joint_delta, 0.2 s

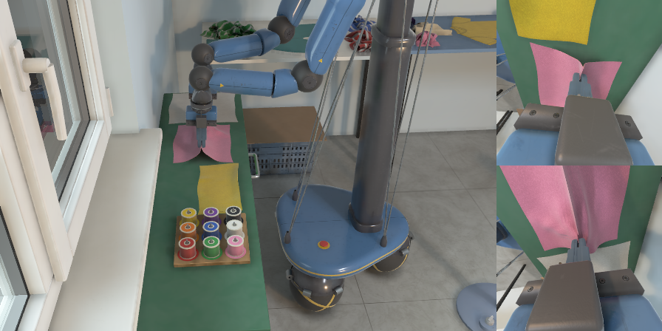R joints -29 24 68 -1 -90 -60, 531 27 807, 5 0 -100, 100 -3 5, 2. L joints -1 14 83 0 -94 89, 537 210 805, 5 0 -100, 100 -3 5, 2. Torso joints 703. Base. Camera 499 1677 1682, -6 -83 -55, -100 8 0

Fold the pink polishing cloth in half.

R497491549492473496498 L501491548501476504498 B500500500
